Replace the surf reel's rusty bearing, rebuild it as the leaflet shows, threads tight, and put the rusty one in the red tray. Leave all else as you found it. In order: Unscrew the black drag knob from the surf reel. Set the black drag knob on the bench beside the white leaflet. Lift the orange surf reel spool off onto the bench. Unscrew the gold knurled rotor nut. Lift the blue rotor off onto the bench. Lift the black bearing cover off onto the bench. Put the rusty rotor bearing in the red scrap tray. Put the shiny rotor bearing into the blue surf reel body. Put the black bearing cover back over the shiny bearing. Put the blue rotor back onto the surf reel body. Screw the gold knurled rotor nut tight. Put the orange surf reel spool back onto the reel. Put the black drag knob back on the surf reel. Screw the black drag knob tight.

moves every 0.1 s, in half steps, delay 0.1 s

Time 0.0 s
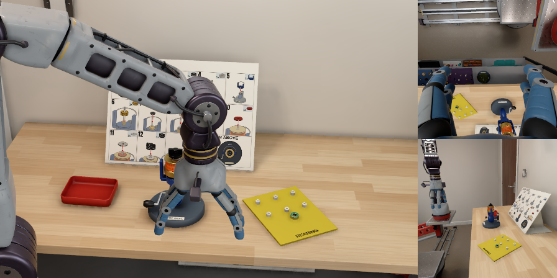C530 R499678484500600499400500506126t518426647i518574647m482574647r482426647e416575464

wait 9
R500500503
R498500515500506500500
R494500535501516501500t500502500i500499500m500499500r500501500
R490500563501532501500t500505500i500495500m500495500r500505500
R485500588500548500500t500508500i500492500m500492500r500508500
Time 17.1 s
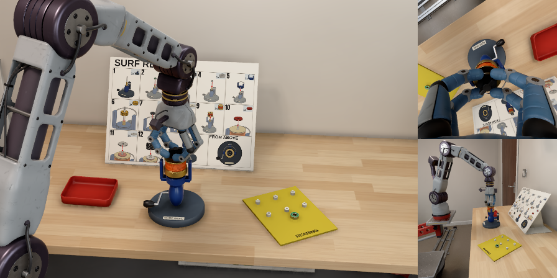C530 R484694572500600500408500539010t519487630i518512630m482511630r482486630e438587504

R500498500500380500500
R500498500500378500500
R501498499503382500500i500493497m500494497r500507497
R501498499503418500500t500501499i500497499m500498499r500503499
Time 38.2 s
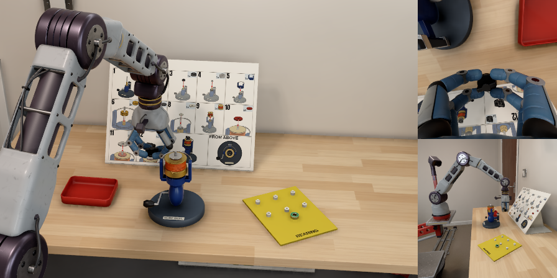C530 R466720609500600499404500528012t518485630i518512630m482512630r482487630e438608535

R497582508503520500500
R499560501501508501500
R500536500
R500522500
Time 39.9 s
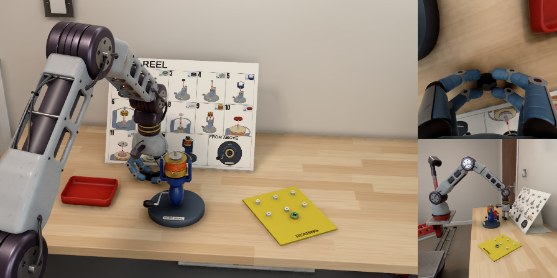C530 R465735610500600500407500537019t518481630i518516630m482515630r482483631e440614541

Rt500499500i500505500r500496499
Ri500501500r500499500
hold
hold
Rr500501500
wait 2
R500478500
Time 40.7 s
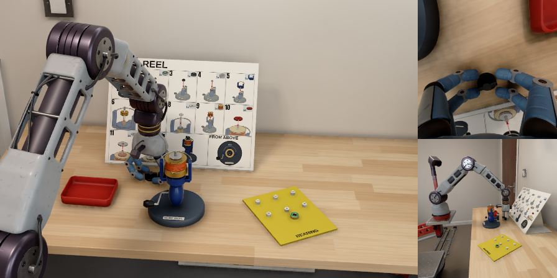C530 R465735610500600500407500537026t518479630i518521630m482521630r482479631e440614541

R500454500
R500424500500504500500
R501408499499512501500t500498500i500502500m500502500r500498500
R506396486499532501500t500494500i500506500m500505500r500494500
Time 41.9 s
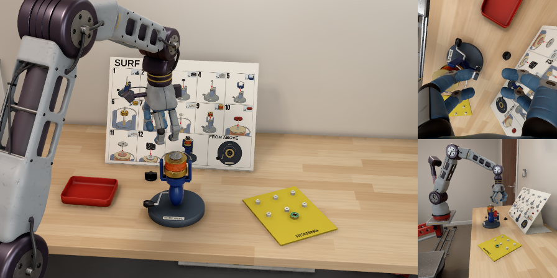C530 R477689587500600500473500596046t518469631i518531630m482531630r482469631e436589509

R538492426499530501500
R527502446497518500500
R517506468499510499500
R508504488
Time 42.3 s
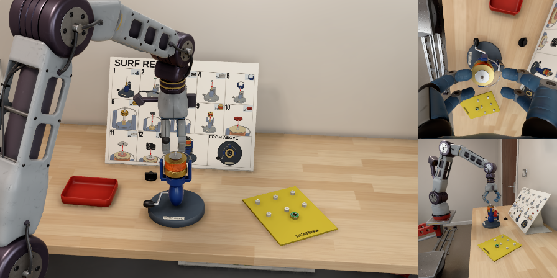C530 R484688573500600500493500600046t518469630i518531630m482531630r482469631e437586502

hold
hold
hold
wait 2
R500524500
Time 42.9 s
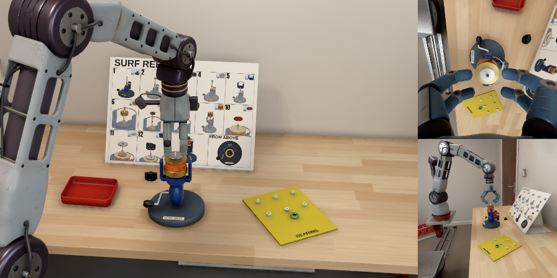C530 R484688572501600500493500600046t518469630i518531630m482531630r482469631e437586501

R500544500
R500542500
R499526499
R500514500
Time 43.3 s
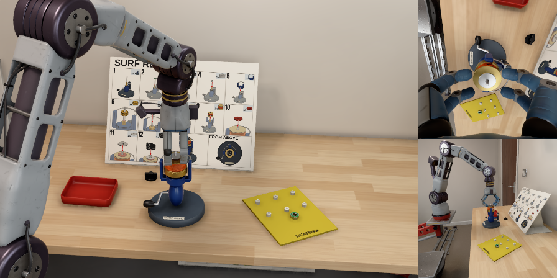C530 R484696572500600500493500600046t518469630i518531630m482531630r482469631e439587504

hold
hold
Rt500503500i500498500m500499500r500502500
Rt500506500i500495500m500495500r500505500
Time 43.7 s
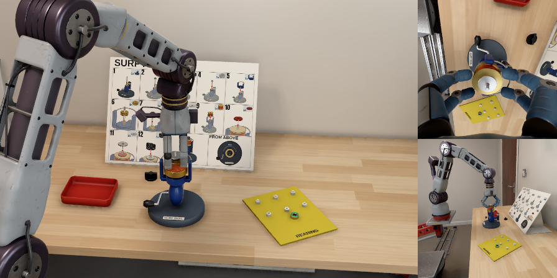C530 R484697572501600500493500600045t518469630i518531630m482531630r482469631e439587504

Rt500506500
Ri500495500m500495500r500505500
Rt500498500i500499500m500500501r500501500
Rt500500499i500497499m500497499r500503499
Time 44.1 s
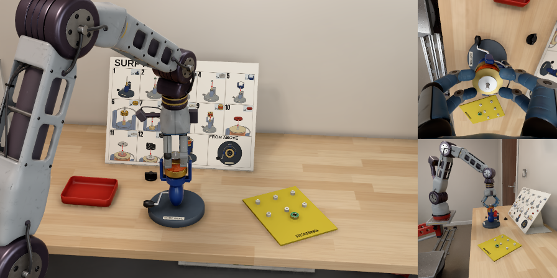C530 R484697572501600500493500600037t518473631i518527631m482527631r482473631e439587504

Rt500502499i500495498m500495498r500505498
hold
Rr500505498
hold
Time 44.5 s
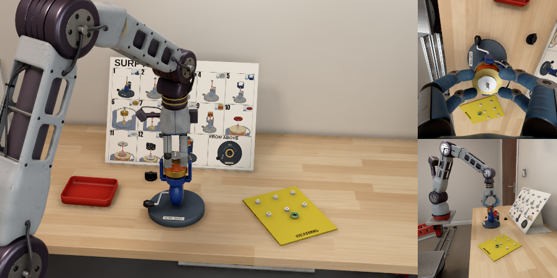C530 R484697572501600500493500600037t518473630i518526630m482526630r482474630e439587504

hold
R500486500
R500470500
R500444500
R500426500
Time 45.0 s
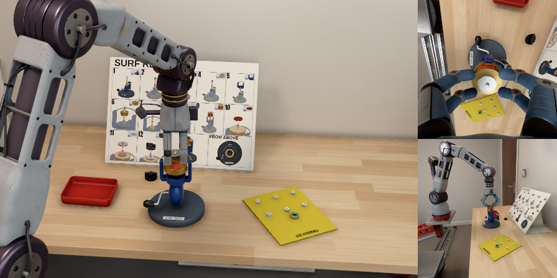C530 R484692572501600500493500600037t518473630i518526630m482526630r482474630e437586502

R500422500
R504432496499504501500
R531456472499516501500
R562482447500528500500
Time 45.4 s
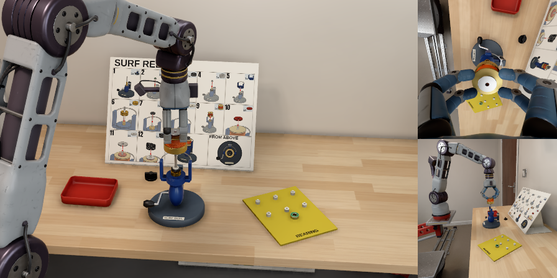C530 R485678572500600500495500600037t518473630i518526630m482526630r482474630e435584498

R576512435500540500500
R573534434500550500500
R567554440500560500500
R559568446500566500500
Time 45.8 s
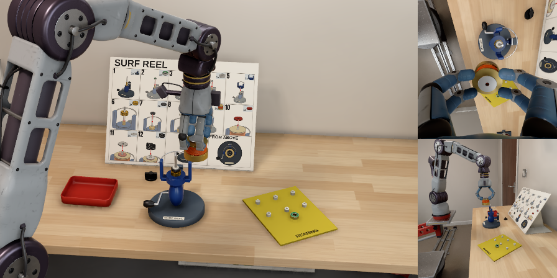C530 R500681558500600500528500596037t518473630i518526630m482526630r482474630e441584494

R550582457499568499500
R540590464499568499500
R530596473500560500500
R522598480500550500500
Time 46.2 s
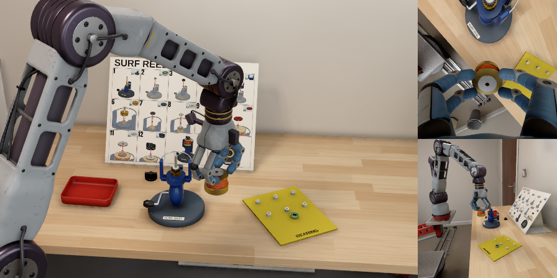C530 R510699549500600500571500571037t518473630i518526630m482526630r482474630e451589497

R514598485499538499500
R508592490499528499500
R503574497500516500500
R500554500
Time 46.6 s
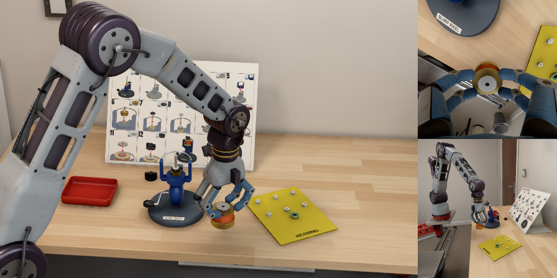C530 R513719546500600500586500550037t518473630i518526630m482526630r482474630e459595502

R500534500
R500520500
hold
hold
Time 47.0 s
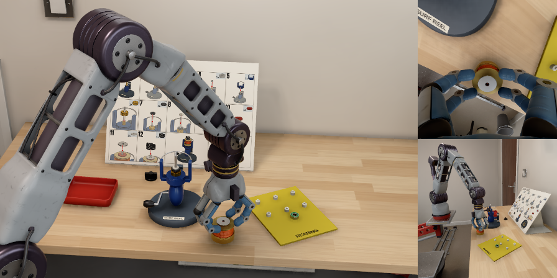C530 R513726546500600500587500549037t518473630i518526630m482526630r482474630e461597504

R500500500
hold
Ri500497499m500497499r500503499
Rt500501500i500499500m500499500r500501500
Rt500499500i500501500m500501500r500499500
hold
Rt500498500i500501500m500501500r500499500
Ri500502500m500502500r500498500
Rt500496500i500504500m500503500r500496500
Rt500497500i500503500r500497500
Rm500502500
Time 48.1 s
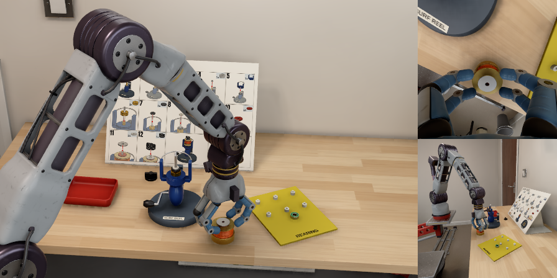C530 R513726546500600500587500550044t518470631i518529630m482529630r482471630e461597504

Ri500501500r500499500
hold
Rt500501500
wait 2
R500480500
R500456500
R500426500500502500500
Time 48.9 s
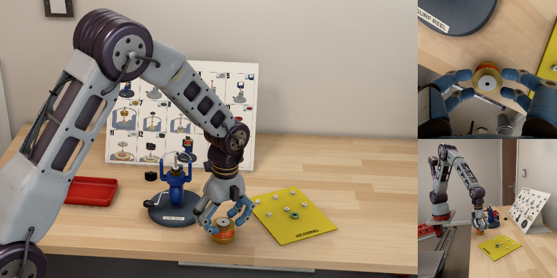C530 R513725546500600500587500550045t518469631i518530630m482530630r482469630e461596504

R499408501500506500500t500499500i500501500m500502500r500499500
R494398505500524500500t500495505i500505505m500505505r500495505
R487398512499542501500t500492510i500508510m500508510r500492510
R475402517499558501500t500490512i500509512m500510513r500491512
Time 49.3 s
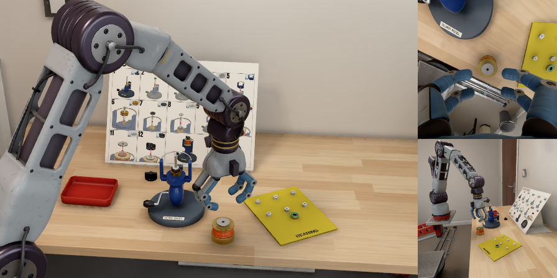C530 R512704547500600500592500538052t518466634i518534633m482534633r482466633e451588496

R463410525500568500500t500490510i500510511m500510511r500490511
R447424537500574500500t500490506i500511507m500510507r500490507
R435440548499576501500t500489503i500511503m500510503r500489503
R425464554500572503500t500491501i500508501m500508501r500492501
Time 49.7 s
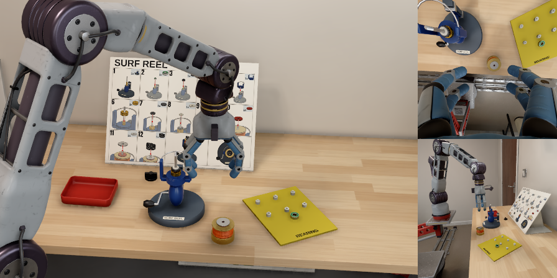C530 R505687552501600500600499496075t518455646i518546645m482546645r482454645e443584493

R419484557500564503500
R424504553499548501500
R434514546500534500500
R453516532501520501500
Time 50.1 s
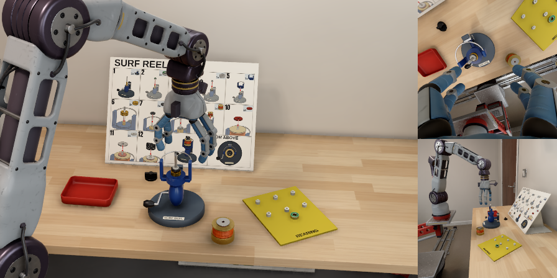C530 R487683565500600499586499449092t518446647i518553646m482553647r482447646e435583496

R474514518501510501500
R490508507
R497502503500502500500
R500500500
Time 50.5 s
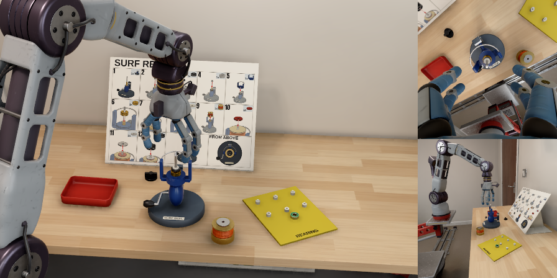C530 R482685568500600500582500443092t518446647i518553646m482553647r482447646e434584497

hold
hold
hold
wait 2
R500532500
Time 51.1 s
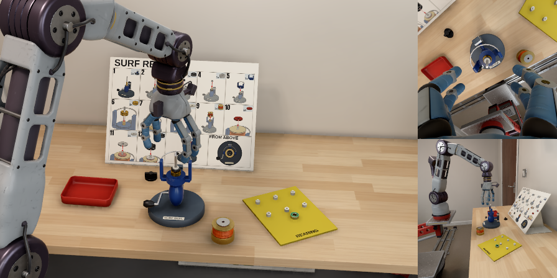C530 R482685568500600500582500443092t518446647i518553646m482554647r482447646e434584497

R500562500
R500574500
R500564500t500504500i500498500m500498500r500502500
R500546500t500503500
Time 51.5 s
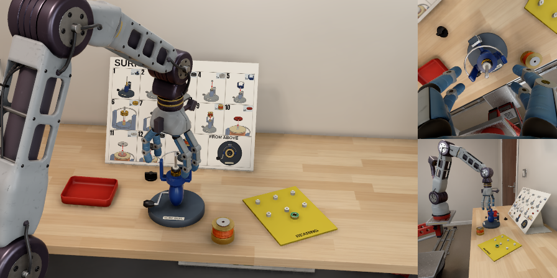C530 R482697568500600500582500443092t518446647i518553646m482554647r482447646e437586501

R500524500t500510500i500488500m500488500r500512500
R500512500t501500500i500498500m500498500r500502500
R500512500t500502500i500497500m500497500r500503500
R500512500t500503500i500497500m500497500r500503500
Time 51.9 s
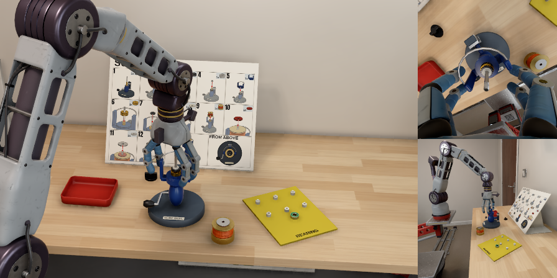C530 R482703569500600500582500443081t518451647i518548647m482548647r482452646e439587504

R500512500t500508496i500493495m500493495r500507495
R500510500t500510492i500490491m500490491r500510491
R500510500t500509489i500495494m500495494r500505494
R500510500t500509488i500495493m500495493r500505493
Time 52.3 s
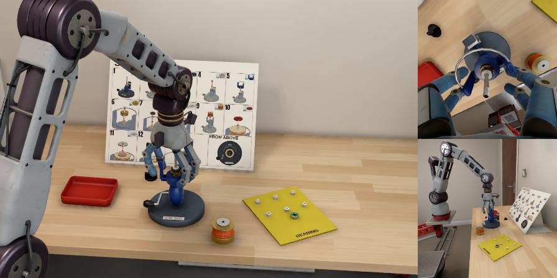C530 R482706569500600500582500443059t518462639i518538639m482538639r482462639e440588505

R500508500t500509492i500495492m500495492r500505492
R500506500i500492492m500492492r500508492
R500504500t500504498i500491495m500491495r500509495
Rt500503499i500496498m500496498r500504498
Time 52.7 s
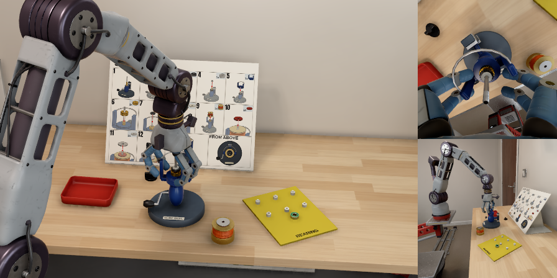C530 R482707569500600500582500443042t518471631i518530631m482530631r482470631e440588506

Rt500503500i500497500m500497500r500503500
R500500500t500504500i500495500m500495500r500505500
Rt500504500i500492500m500492500r500508500
Rt500506500i500489500m500489500r500511500
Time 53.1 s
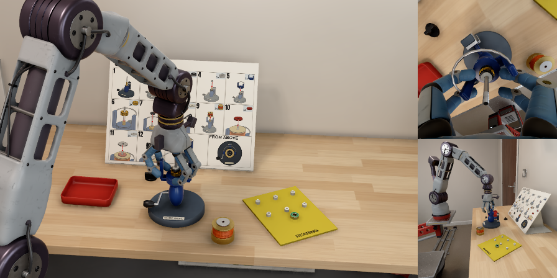C530 R482707569500600500582500443032t518476631i518524631m482524631r482476631e440588506

Rt500508500i500489500m500488500r500512500
Rt500509500i500495500m500495500r500505500
Rt500499500i500500499m500495500r500505500
Rt500500497i500491495m500494496r500506496
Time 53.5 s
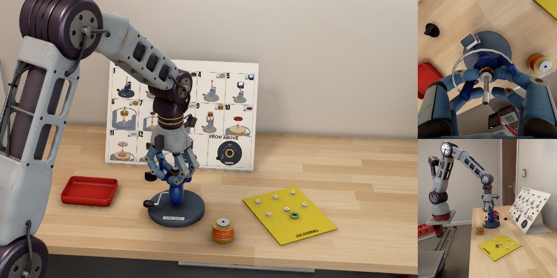C530 R482707569500600500582500443022t518481632i518519632m482514631r482486631e440588506

Rt500508493i500480488m500483489r500517489
Rt500516490i500472481m500477482r500523482
Rt500516490i500472481m500481486r500519486
Rt500519490i500470480m500480488r500519488
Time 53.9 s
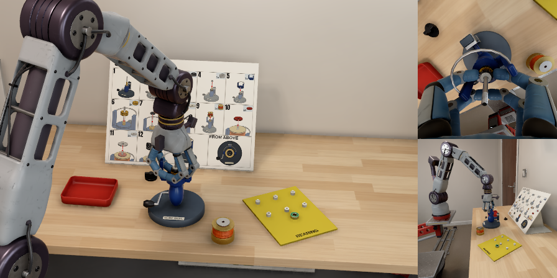C530 R482707568500600500582500443019t518481629i518516630m482506625r482494625e440588506

hold
Rm500480487
Ri500469479m500480485r500520486
hold
R500502500500492500500
R501502499500480500500
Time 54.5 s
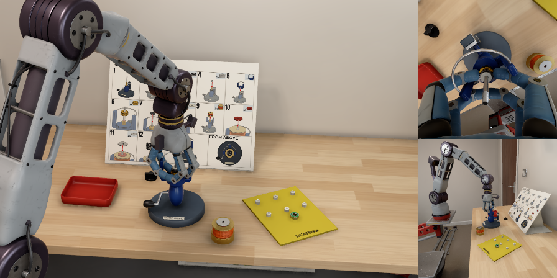C530 R482707568500600500582500443019t517481630i518516631m482505628r482494627e440588506

R503502497500464500500
R506502497500450500500
R510500499500430500500
R514500501501406501500
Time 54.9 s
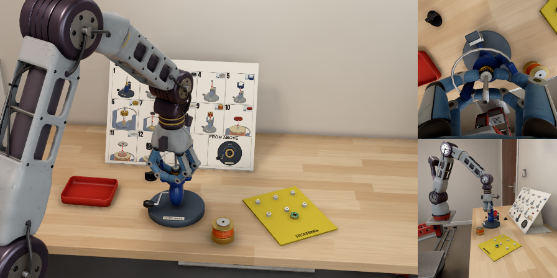C530 R483707568500600500595500469018t517482630i518516631m482505628r482495627e440588506

R515502502501390501500
R515500505500386500500
R514500509500384500500
R514502512500384500500i499469477r500520485
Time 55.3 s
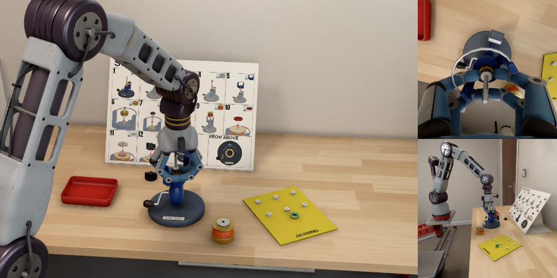C530 R487707568500600500590500545018t517482630i518516632m482505628r482495627e443590507

R509502513500386500500
R506502516500386500500
R503502516500386500500
R499502517501386501500
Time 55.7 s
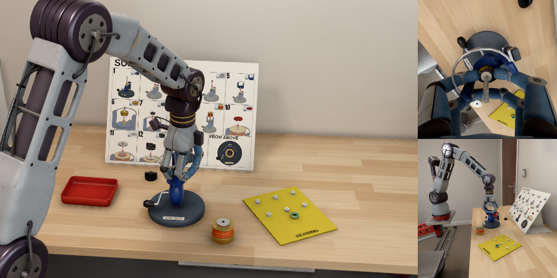C530 R489707571500600500527500596018t517482630i518516631m482505628r482495627e444591509

R495502515500386500500
R492502515501386499500
R489502512500386500500i499469477
R485502511500386500500i499469477
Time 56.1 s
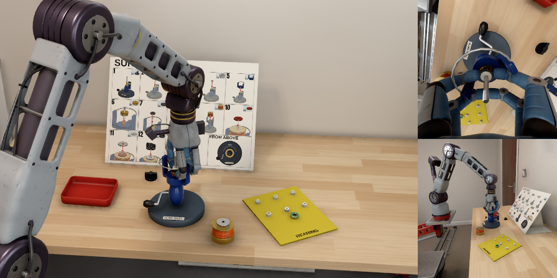C530 R489707575500600500456500590018t517482630i518516631m482505628r482495627e444592510

R485502508500386500500i499469477
R483502505500386500500i498469477
R482502500500386500500i498469477
R482502498501386501500i498469477
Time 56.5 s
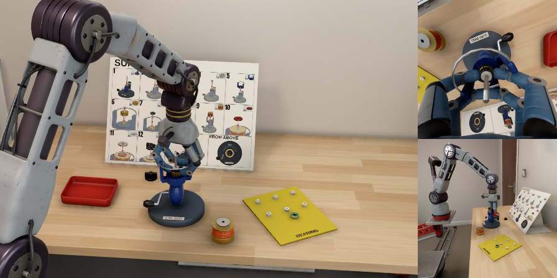C530 R486707577500600500404500529018t517482630i518516631m482505628r482495627e443592512

R483500493501386501500i498469477
R485502489500386500500i498469477
R489502491501410499500t501509495i499482490m500489493r500511493
R495502494500452500500t500500499i500499500m500499500r500501500
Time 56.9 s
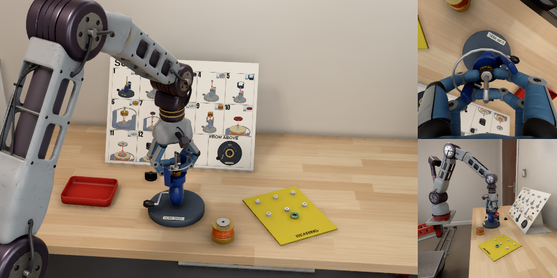C530 R482707576500600500414500448018t517482630i518516631m482505628r482495627e441591511

R500502497500484500500t500499500i500500501m500501500r500500501
Ri500501500r500499500
Rt500499500m500500499
Rt500499500i500500499m500500499r500499499
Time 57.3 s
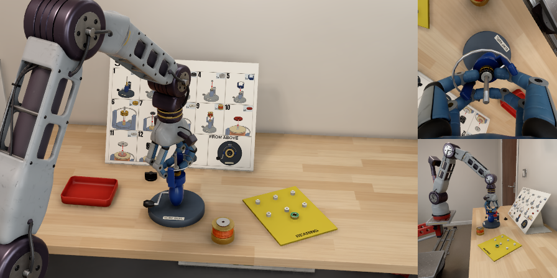C530 R481707576500600500427500431022t517481630i518518633m482507628r482493628e440591510

Rt500495500i500504499m500504500r500495500
R500500500t500491501i500507498m500512501r500488501
Rt501495501m500514502r500487502
Rt501499500i500502499m500511502r500490502
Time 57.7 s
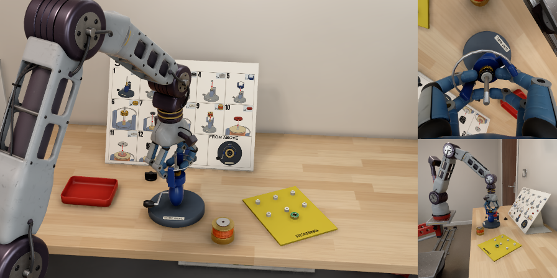C530 R481707575500600500427500431030t517476630i518521631m482511628r482488628e440591510

R503500503500526500500t501503499i500499500
R510500508500572500500t501503500r500497501
R515500508499608501500t500503500
R518500502499620501500
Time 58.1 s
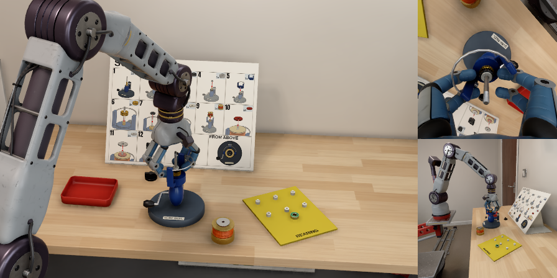C530 R482707576500600500413500451032t518476630i518523630m482522630r482479630e441591511

R518500500500620500500t500501500
R519500497500620500500
R517500492500622500500
R515500489499622501500
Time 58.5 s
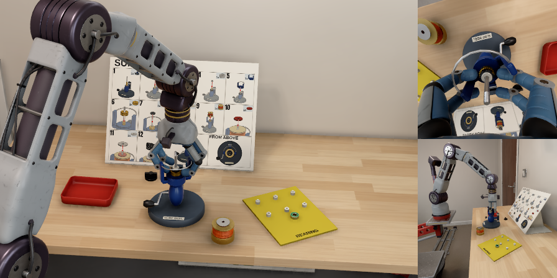C530 R486707576500600500412500547030t518477630i518523630m482522630r482478630e443592511

R512500486499620501500
R509500483499620501500
R505500482500620500500
R501500483499620499500
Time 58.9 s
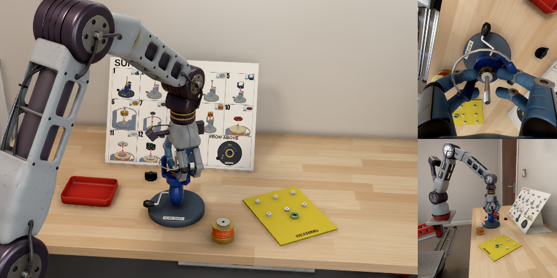C530 R489707573499600500470500595030t518477631i518523630m482522630r482478630e444592510

R497500481497622500500
R492500483499622501500
R489500485500620500500
R486500488500620500500
